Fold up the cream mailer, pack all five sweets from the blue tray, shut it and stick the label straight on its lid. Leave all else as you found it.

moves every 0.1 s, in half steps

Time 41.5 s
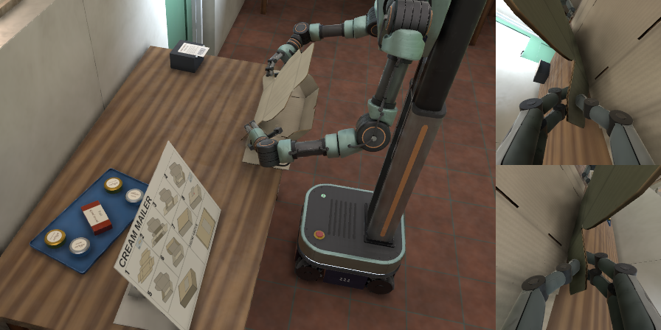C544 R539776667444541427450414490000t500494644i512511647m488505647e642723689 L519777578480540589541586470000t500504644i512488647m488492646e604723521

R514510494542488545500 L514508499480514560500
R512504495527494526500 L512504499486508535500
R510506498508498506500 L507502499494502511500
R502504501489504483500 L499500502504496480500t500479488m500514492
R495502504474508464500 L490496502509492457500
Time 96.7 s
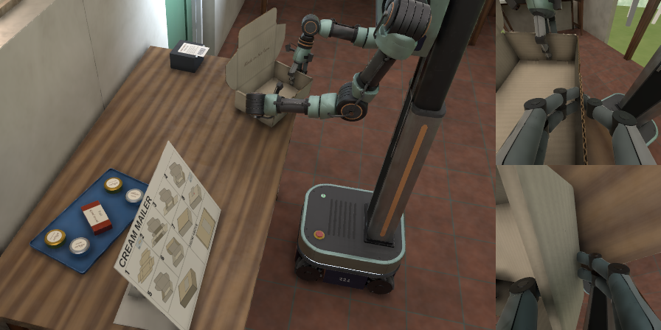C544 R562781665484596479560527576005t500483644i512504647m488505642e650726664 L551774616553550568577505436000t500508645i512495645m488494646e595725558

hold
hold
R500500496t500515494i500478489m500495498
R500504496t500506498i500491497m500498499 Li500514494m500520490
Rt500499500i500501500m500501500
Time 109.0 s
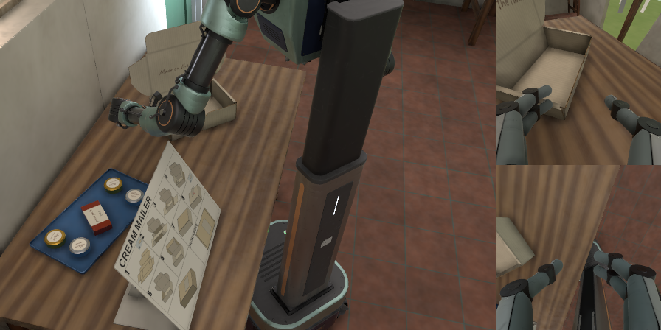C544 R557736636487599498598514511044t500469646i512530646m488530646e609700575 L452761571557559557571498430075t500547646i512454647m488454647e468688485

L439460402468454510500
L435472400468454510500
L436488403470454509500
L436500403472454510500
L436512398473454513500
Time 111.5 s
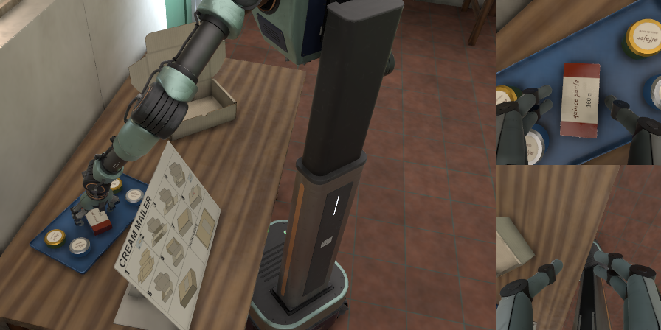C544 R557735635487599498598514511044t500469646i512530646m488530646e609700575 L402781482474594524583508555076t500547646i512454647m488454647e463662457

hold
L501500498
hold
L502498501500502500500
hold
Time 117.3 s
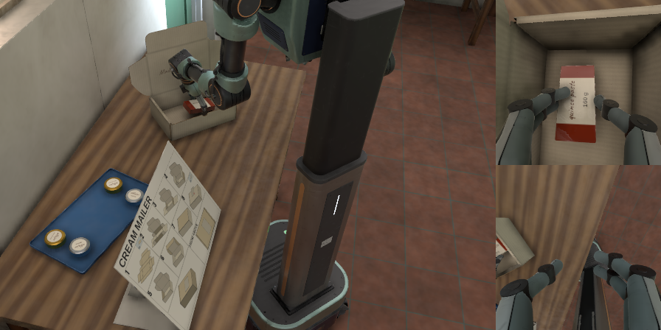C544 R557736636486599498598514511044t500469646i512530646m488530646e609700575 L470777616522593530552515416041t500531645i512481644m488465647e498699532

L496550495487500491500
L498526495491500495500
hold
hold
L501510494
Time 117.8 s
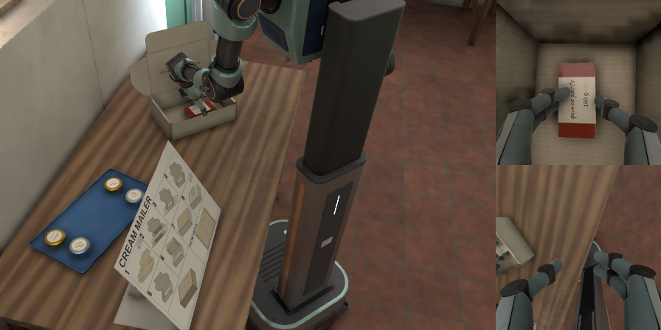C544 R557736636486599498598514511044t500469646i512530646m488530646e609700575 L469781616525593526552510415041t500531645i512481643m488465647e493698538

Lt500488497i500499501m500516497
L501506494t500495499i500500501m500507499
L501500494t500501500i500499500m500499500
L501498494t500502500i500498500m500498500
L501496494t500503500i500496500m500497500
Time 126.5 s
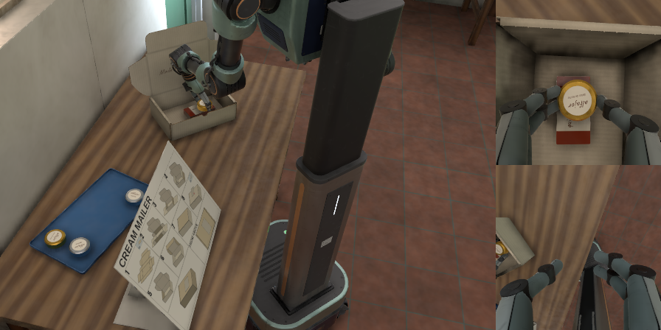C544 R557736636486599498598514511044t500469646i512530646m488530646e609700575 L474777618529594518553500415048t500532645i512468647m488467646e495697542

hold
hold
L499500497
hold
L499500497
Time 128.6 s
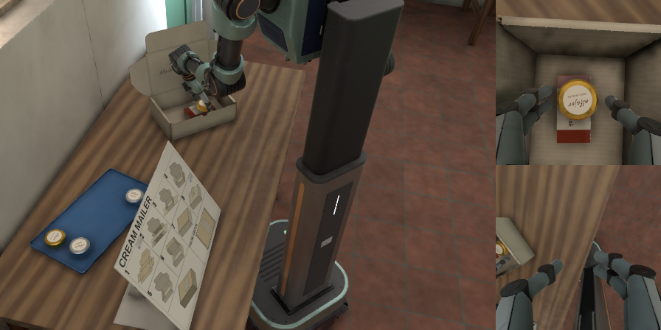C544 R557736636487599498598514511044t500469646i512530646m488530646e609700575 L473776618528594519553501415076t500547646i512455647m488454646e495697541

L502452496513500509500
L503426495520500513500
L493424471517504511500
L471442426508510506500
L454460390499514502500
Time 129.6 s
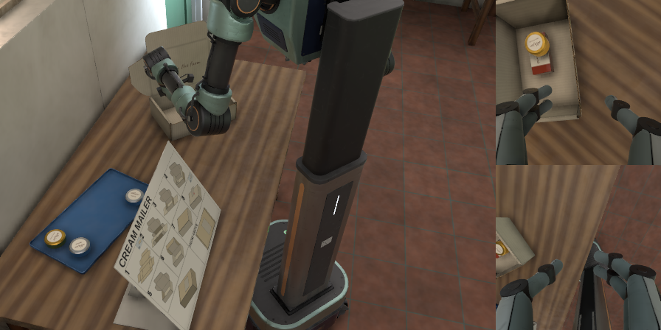C544 R557736636486599498598514511044t500469646i512530646m488530646e609700575 L456756576525595520536511407076t500547646i512455647m488454646e485698499

L449496378496516500500
L448504375494516499500
L451508379494516499500
L451514379495516502500
L452518377495516502500
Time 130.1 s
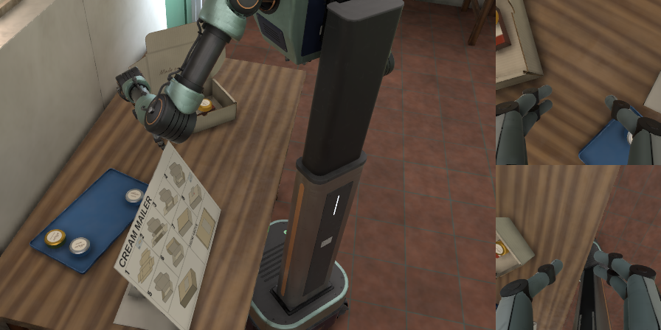C544 R557736636487599498598514511044t500469646i512530646m488530646e609700575 L443758543527596512522506403076t500547646i512455647m488454646e465679473

L452522377495514502500
L453528383496514500500
L452534380496514500500
L455536384495514502500
L454540385495514502500
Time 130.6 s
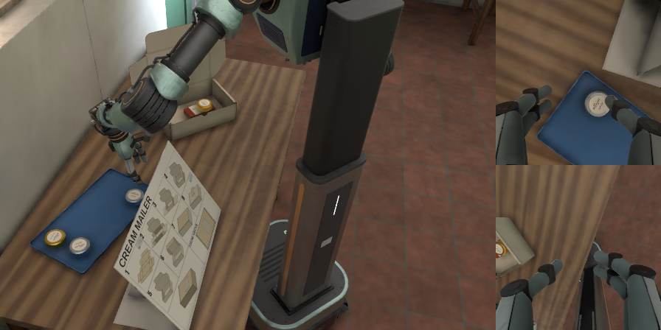C544 R557735636487599498598514511044t500469646i512530646m488530646e609700575 L430767512528596504509502400076t500547646i512455647m488454646e456663463

L464534409495512502500
L484516453
hold
hold
L504498502
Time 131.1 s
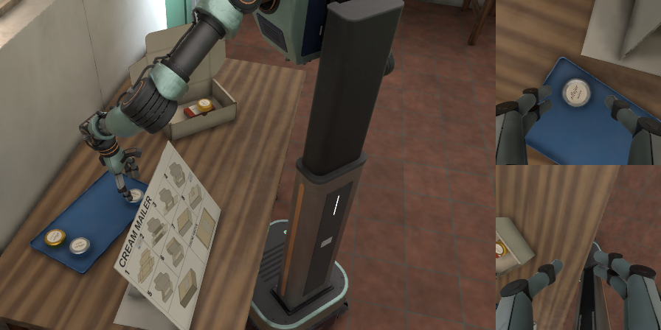C544 R557735636487599498598514511044t500469646i512530646m488530646e609700575 L426770503527596502505500400076t500547646i512455647m488454646e456662463

L504514502
L505544507
L507558508
L506554505
L504534502
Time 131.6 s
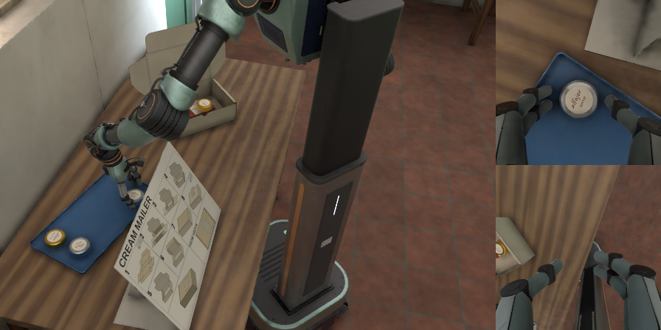C544 R557735636487599498598514511044t500469646i512530646m488530646e609701575 L427782504528596502505500400076t500547646i512455647m488454646e462674469

hold
hold
L501498498
hold
hold
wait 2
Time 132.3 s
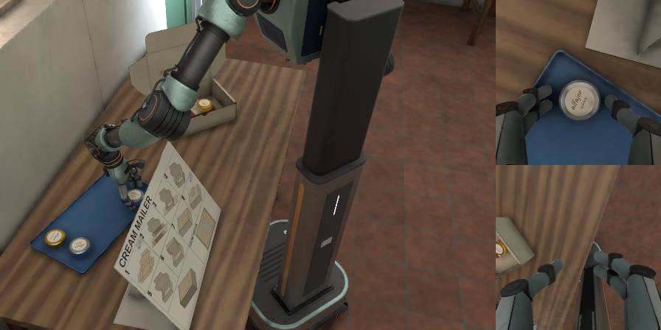C544 R557736636487599498598514511044t500469646i512530646m488530646e609700575 L427783504527596502505500400076t500547646i512455647m488454646e462676470

L506496501
hold
hold
hold
Lt500495500i500505500m500505500
hold
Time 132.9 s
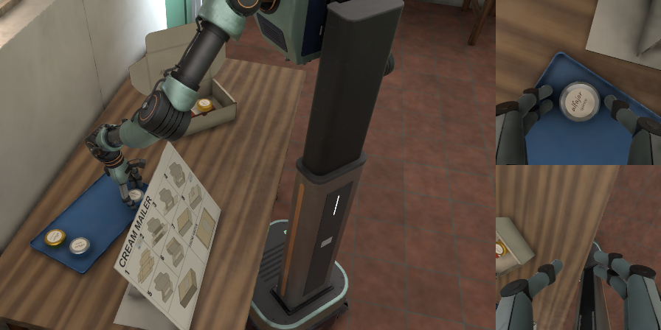C544 R557735636487599498598514511044t500469646i512530646m488530646e609700575 L427782505527596502505500400072t500545646i512457647m488456646e462675470

Lt500495500m500505500
Lt500495500i500505500m500505500
Lt500495500i500505500m500505500
Lt500495500i500505500m500505500
Lt500495500i500505500m500505500
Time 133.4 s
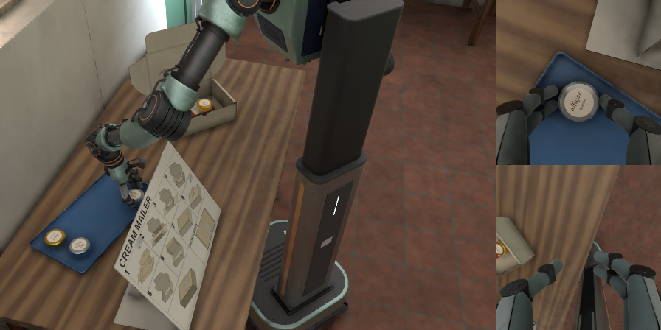C544 R557735636487599498598514511044t500469646i512530646m488530646e609700575 L427782505527596502505500400057t500538646i512463647m488463646e462675470

Lt500495500i500505500m500505500
Lt500495500i500505500m500505500
Lt500500499i500505500m500499500
Lt500497500i500502500m500502500
Lt500491498i500506498m500507499
Lt500484497i500510498m500511498
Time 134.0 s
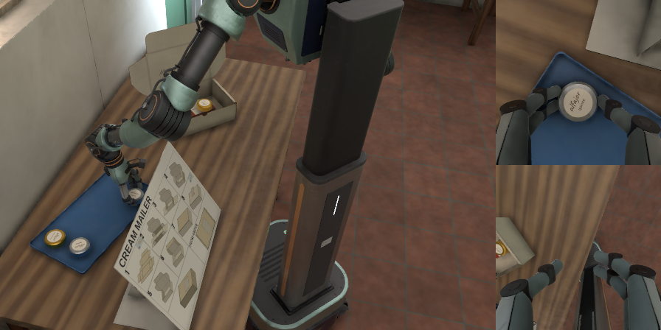C544 R557735636487599498598514511044t500469646i512530646m488530646e609700575 L427782505527596502505500400051t500535645i512468647m488466647e462675470

Lt500483496i500512497m500512498
Li500512498m500513498
L502484501i500513498
L500458500t500485497
L508438520500498500500
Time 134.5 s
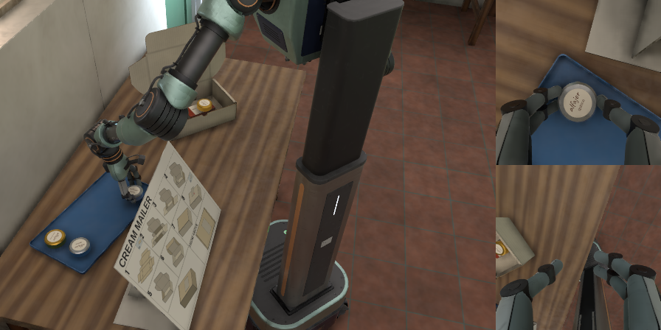C544 R557736636487599498598514511044t500469646i512530646m488530646e609701575 L427777505527596501505500400048t500533645i512469647m488467647e461672467

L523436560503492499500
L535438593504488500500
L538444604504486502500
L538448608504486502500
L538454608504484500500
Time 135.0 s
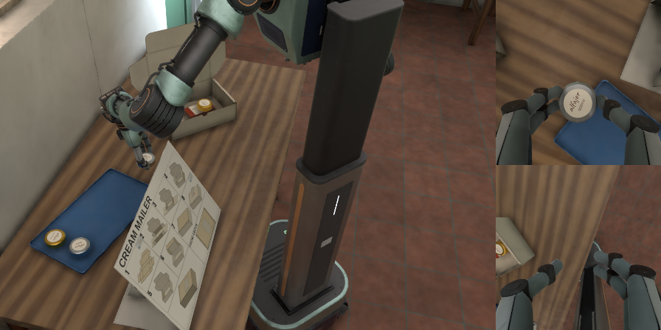C544 R557736636487599498598514511044t500469646i512530646m488530646e609701575 L435763530525596507516503401048t500533645i512469647m488467647e459669466

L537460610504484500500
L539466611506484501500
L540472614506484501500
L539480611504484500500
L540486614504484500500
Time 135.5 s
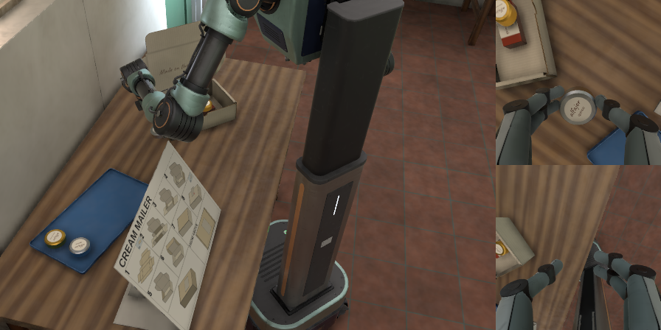C544 R557735636487599498598514511044t500469646i512530646m488530646e609701575 L445756559524596515531507405035t500526644i512476646m488472646e469686480

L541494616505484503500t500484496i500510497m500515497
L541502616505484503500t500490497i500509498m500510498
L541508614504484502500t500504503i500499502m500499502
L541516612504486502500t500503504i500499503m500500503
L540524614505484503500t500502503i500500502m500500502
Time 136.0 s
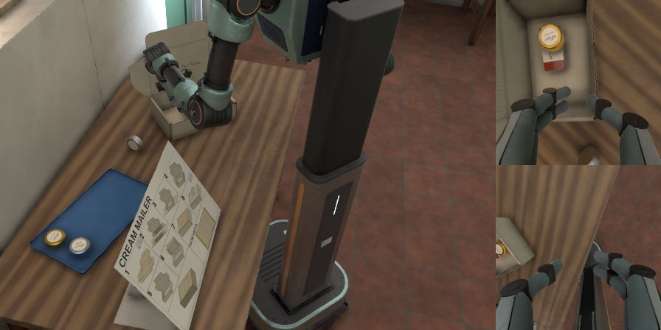C544 R557736636487599498598514511044t500469646i512530646m488530646e609700575 L455758590520596521543511411022t500520645i512481646m488480646e486700508

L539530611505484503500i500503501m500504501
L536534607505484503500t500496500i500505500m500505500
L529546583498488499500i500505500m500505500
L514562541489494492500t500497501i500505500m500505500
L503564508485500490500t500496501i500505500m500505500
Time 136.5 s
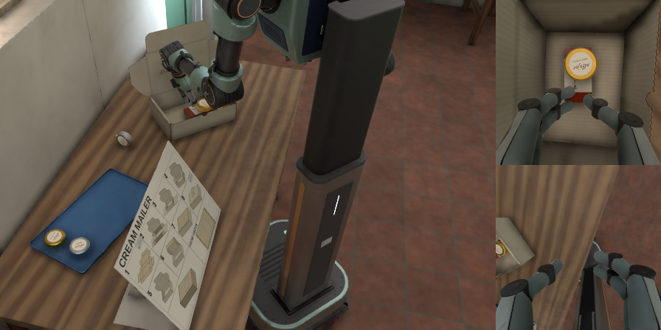C544 R557736636486599498598514511044t500469646i512530646m488530646e609700575 L462771610520596520552506415011t500515645i512487647m488486647e493699532

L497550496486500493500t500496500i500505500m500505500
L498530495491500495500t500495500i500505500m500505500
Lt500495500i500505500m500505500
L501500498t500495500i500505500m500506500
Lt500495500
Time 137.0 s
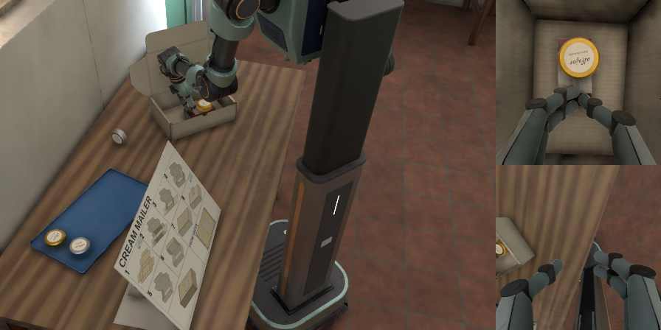C544 R557736636486599498598514511044t500469646i512530646m488530646e609700575 L461777610523596514552500415000t500508646i512494647m488494647e489697537

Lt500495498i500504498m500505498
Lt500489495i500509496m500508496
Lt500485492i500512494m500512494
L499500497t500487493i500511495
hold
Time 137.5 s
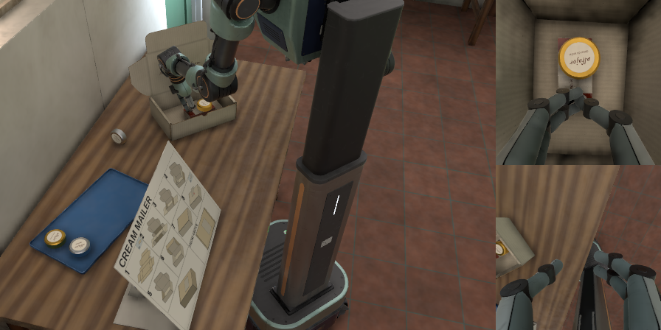C544 R557736636487599498598514511044t500469646i512530646m488530646e609700575 L461777610523596515552500415000t500503644i512498645m488498645e489697537

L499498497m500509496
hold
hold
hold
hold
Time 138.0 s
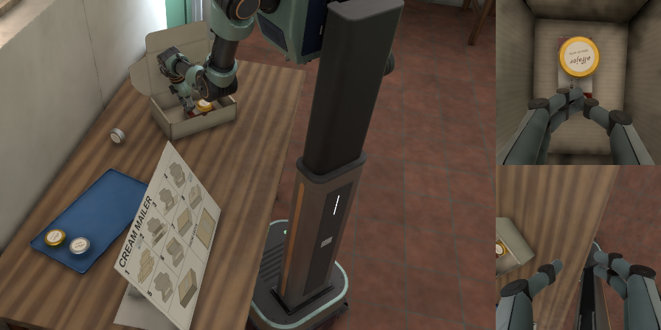C544 R557736636487599498598514511044t500469646i512530646m488530646e609700575 L461777610523596515552500415000t500503644i512498645m488498645e489697537

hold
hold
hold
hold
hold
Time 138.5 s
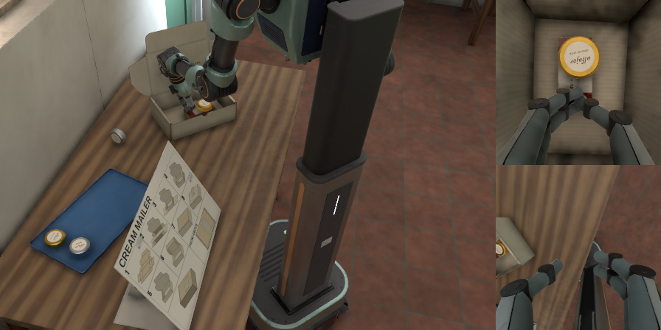C544 R557736636486599498598514511044t500469646i512530646m488530646e609700575 L461777610523596515552500415000t500503644i512498645m488498645e489697537

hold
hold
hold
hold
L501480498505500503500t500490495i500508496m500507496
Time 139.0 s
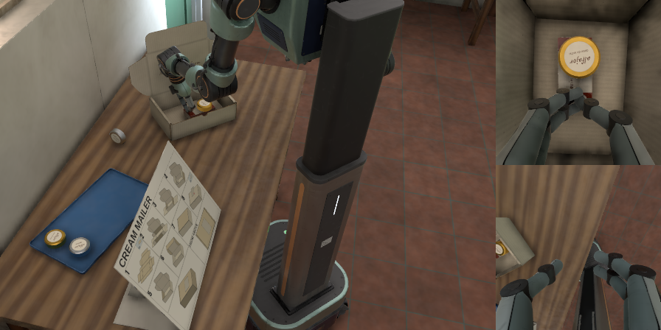C544 R557736636486599498598514511044t500469646i512530646m488530646e609700575 L461777610523596515552501415000t500503644i512498645m488498645e489697537

L501458498512500507500t500506500i500493501m500492501
L502436496517500511500t500527503i500472503m500472503
L499426493520494513500t500540502i500459501m500459501
L475442478514470507500
L447466463505442498500t500521499i500478499m500479499
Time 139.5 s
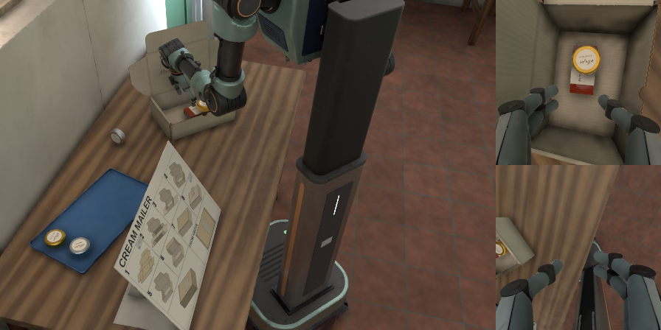C544 R557736636486599498598514511044t500469646i512530646m488530646e609700575 L458762607512595529563516424063t500540646i512460647m488460647e495700526

L432482457501430494500i500490499m500491499
L428486456502426492500
L431488455501426494500
L436490455499426493500t500501500
L436494458501426494500
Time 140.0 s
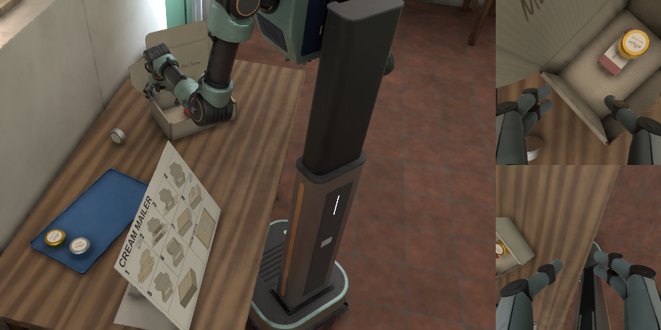C544 R557736636487599498598514511044t500469646i512530646m488530646e609700575 L439759596497594533597510480075t500547646i512454647m488454647e486700512

L435496457501426494500
L433500456501424494500
L432502457501426494500
L435506457501426494500
L433506456501424494500
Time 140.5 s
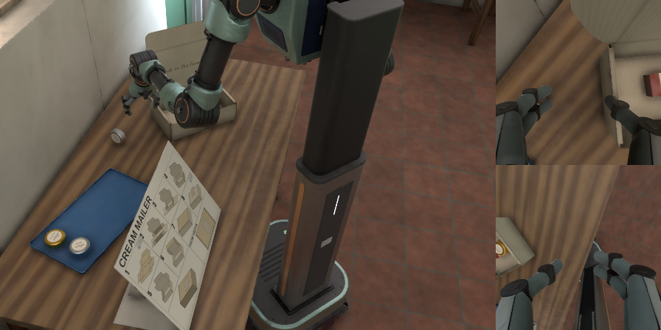C544 R557736636487599498598514511044t500469646i512530646m488530646e609700575 L421760585482595526589504546076t500547646i512454647m488454647e478697505

L436510458499426493500
L435514457498426495500
L435518457498424495500
L438516458500430496500
L462510473502456496500
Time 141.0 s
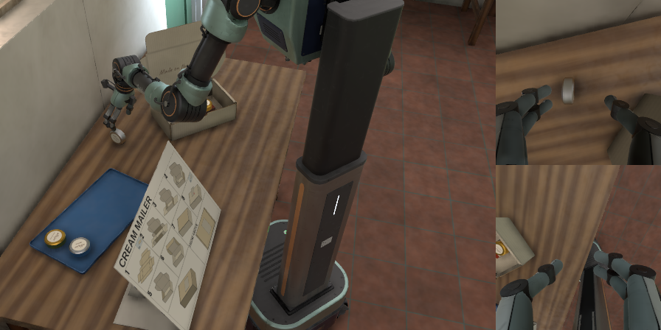C544 R557736636487599498598514511044t500469646i512530646m488530646e609700575 L404765574475596512544500590076t500547646i512454647m488454647e469694506

L488502489500482500500
hold
hold
hold
hold
hold
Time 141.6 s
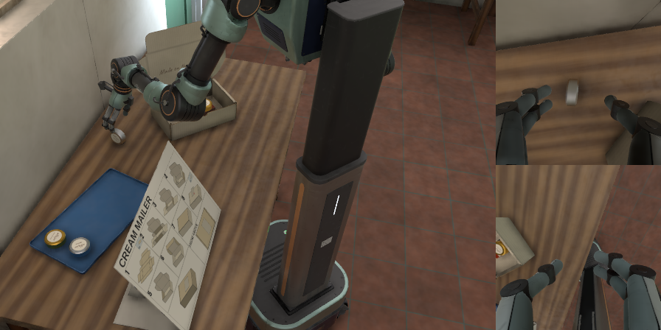C544 R557736636487599498598514511044t500469646i512530646m488530646e609700575 L403765573475596511541500591076t500547646i512454647m488454647e468694507

L503498499
hold
hold
hold
L504522505500502500500
L506546510500504500500
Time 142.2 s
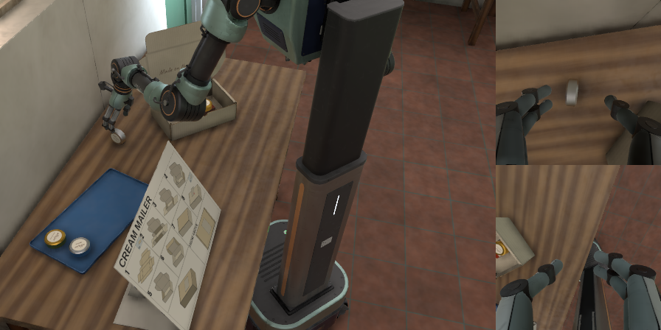C544 R557735636487599498598514511044t500469646i512530646m488530646e609700575 L403767574475596511541500591076t500547646i512454647m488454647e469694508

L509550514
L510536515
L512516520
L514504525
L514498525
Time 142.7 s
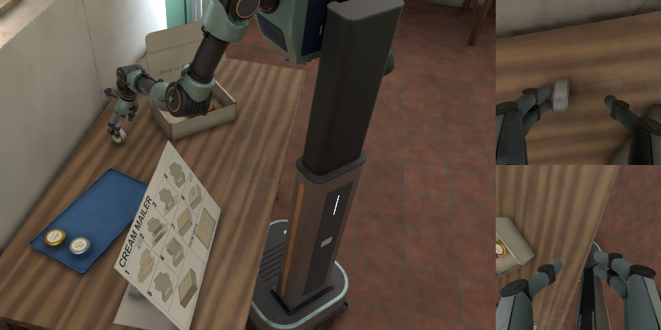C544 R557736636487599498598514511044t500469646i512530646m488530646e609700575 L406775579475596511542501591076t500547646i512454647m488454647e471696515

L513496523
L511496517
L509498514
hold
L502496501
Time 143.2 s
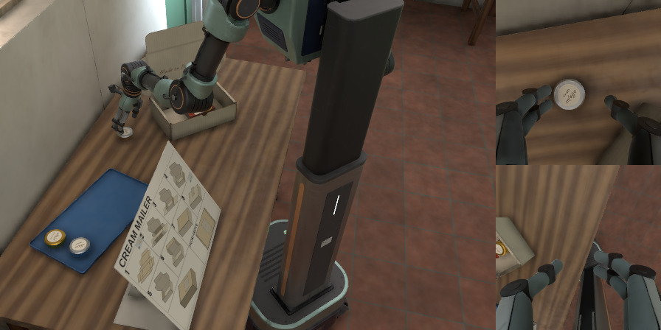C544 R557736636487599498598514511044t500469646i512530646m488530646e609700575 L408775583475596511542501591076t500547646i512454647m488454647e473696519

hold
hold
hold
hold
L493516483497500492500
L485534469496500486500
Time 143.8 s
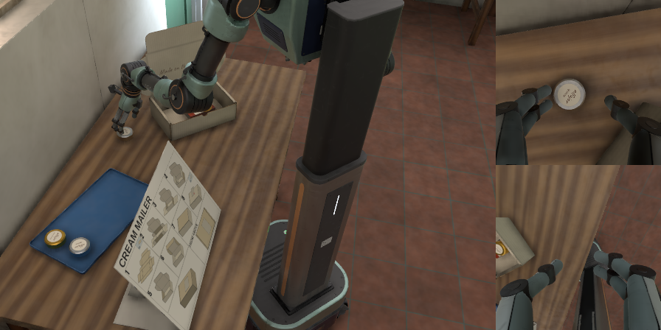C544 R557736636486599498598514511044t500469646i512530646m488530646e609700575 L408776582477597510542500591076t500547646i512454647m488454647e471696519

L486542475496500491500
L497540489
L504524497
hold
hold
